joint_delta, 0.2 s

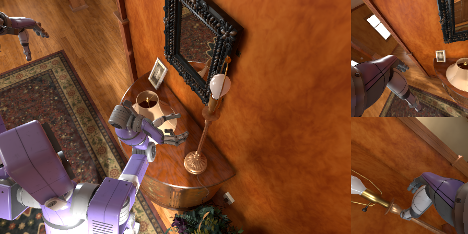R joints 67 4 -13 128 -101 -104 85, 308 -363 514, 51 -86 -1, -86 -51 -3, 62, tips 15 8 125, 24 85 126, 6 85 125, -10 40 66. L joints 146 25 -68 52 80 -115 27, 447 193 635, 0 0 -100, -100 0 0, 96, tips 15 12 123, 21 -106 124, 4 -106 125, -13 -107 122. Torso joints 526. Camera -82 -401 1246, 50 8 -87, 20 -98 3

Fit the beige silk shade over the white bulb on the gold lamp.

R484493485502524513488498t500502500i500500500m500498500r500500500 L500500500500500500500500
